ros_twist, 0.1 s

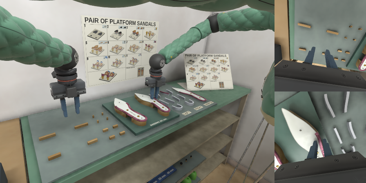R 659 -98 66, 0 0 -100, -36 -93 0, 19. L 709 382 131, 0 0 -100, -19 -98 0, 34. Camera 172 621 441, 61 -70 -37, -74 -67 4

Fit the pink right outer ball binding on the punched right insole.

right_twist: {linear: {x: 0.003, y: 0.002, z: 0.010}, angular: {x: 0.00, y: 0.00, z: 0.00}}
right_gripper: {position: 0.024}
left_twist: {linear: {x: 0.000, y: 0.000, z: 0.000}, angular: {x: 0.00, y: 0.00, z: 0.00}}
left_gripper: {position: 0.034}
